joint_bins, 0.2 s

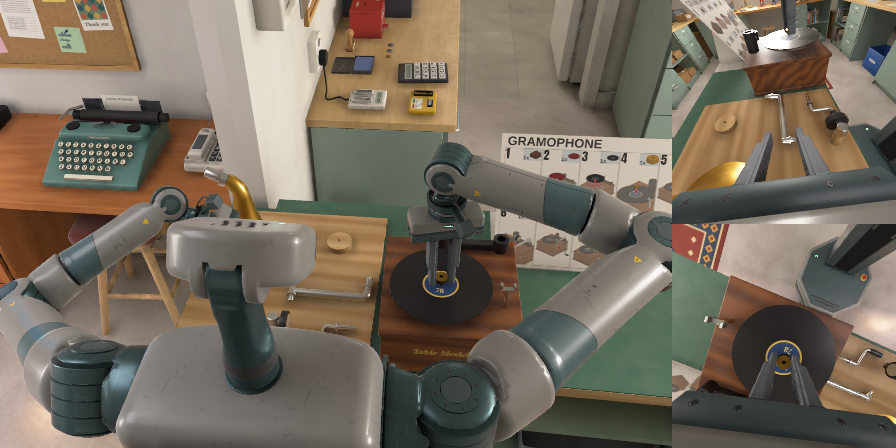R joints 92 49 -80 124 -83 99 -119, 496 -232 1015, 0 0 -100, -23 97 0, 25. L joints 53 49 -52 108 -76 67 -45, 564 119 945, -2 -77 -64, -100 2 0, 42. Torso joints 690. Base. Camera -389 -190 1940, 74 13 -66, 12 -99 -6

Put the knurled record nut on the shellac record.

126 128 127 128 126 127 128 39 128 128 128 128 128 128 128 84 128 128 128 128
